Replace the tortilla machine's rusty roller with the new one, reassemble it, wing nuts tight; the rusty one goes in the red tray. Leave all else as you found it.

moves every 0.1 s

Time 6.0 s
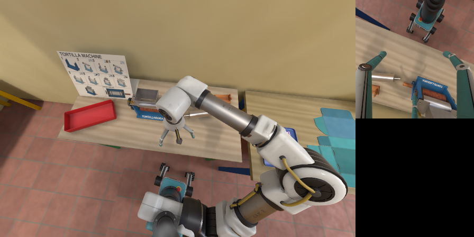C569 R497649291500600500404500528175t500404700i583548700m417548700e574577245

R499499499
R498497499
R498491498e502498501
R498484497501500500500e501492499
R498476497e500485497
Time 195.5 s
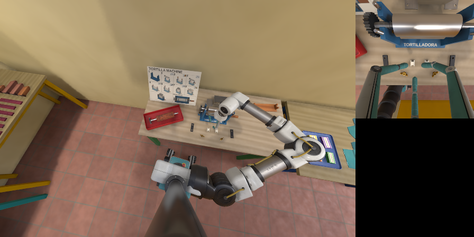C569 R570720326500600501580500440044t500471700i525514700m476514699e633632266

R493552487500463500500e504523503
R495552491500466500500e501522506
R497548494500471500500
R498537497500481500500
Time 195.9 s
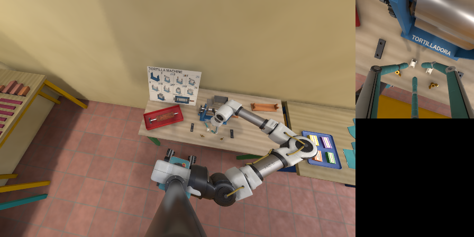C569 R568736322500600501597500474044t500472700i525514700m476514699e634638268

R499526498
R498515499500496500500
R499509499
hold
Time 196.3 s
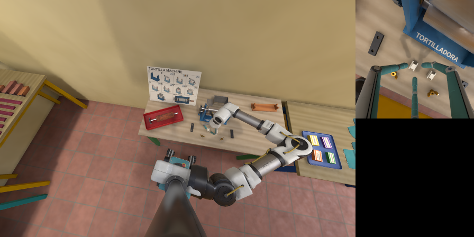C569 R568743322500600500599500483044t500472700i525514700m476514699e633641269

hold
hold
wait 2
R498504500
R498509500
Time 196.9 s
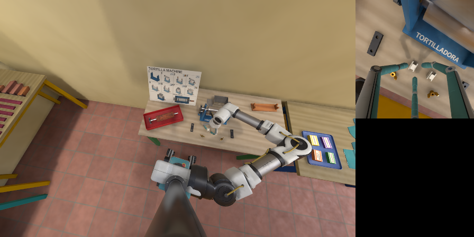C569 R568744322500600500599500483044t500472700i525514700m476514699e634642269

R498514500
R499515499
R499513499
R499511499
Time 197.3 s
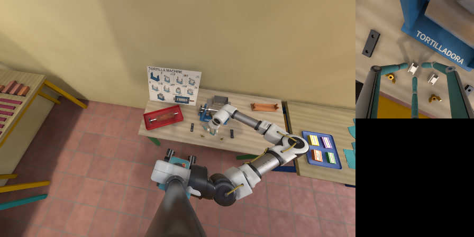C569 R568749322500600500599500483044t500472700i525514700m476514699e633644270

hold
hold
hold
Rt500503500i497498500m502499501
Rt500504499i495497499m503498500
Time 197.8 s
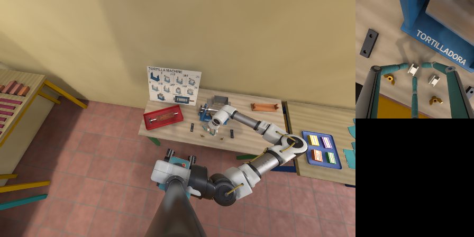C569 R568750322500600500599500483043t500472700i524514700m476514699e633645271

Rt500505499i494496499m505497499
Rt500501500i499500500m501499500
Ri502501500
hold
